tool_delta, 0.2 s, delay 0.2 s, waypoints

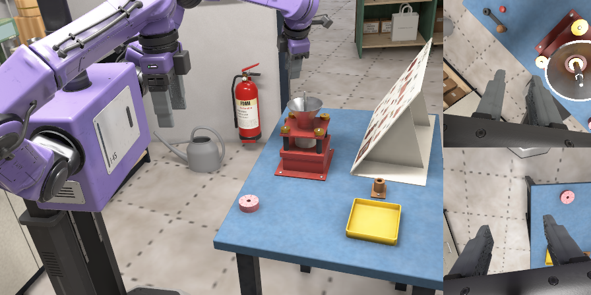R -132 342 750, 0 100 0, 22 0 98, 66. L 150 440 1164, -6 93 36, 15 36 -92, 32. Base. Camera 710, -6 50 87, 99 11 0

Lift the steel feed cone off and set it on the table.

R500501500500500500500 L474590465512516534500 B500500500
